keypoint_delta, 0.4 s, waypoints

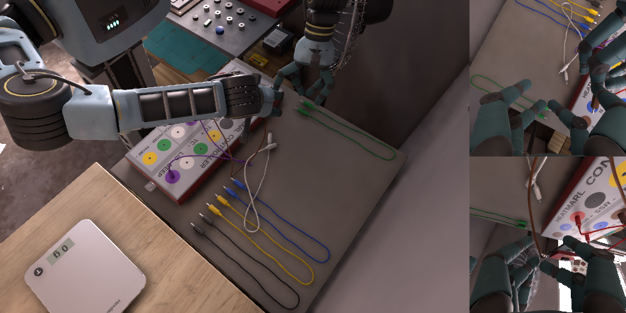R 40 600 487, 22 78 59, -96 5 29, 44, tips 19 -30 131, 19 30 131, -19 -5 119, -19 -21 130. L 143 587 496, -10 93 -36, -97 -2 22, 86, tips 14 71 124, 19 -32 131, -19 -10 131, -19 8 132. Base. Camera 751, -3 87 49, 100 4 0

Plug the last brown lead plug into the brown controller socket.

R502507495497494507506495503t500500500i500500500m500495497r500529486 L494503506534500484478495501t505482508i500509499m500506498r500494498 B501500500
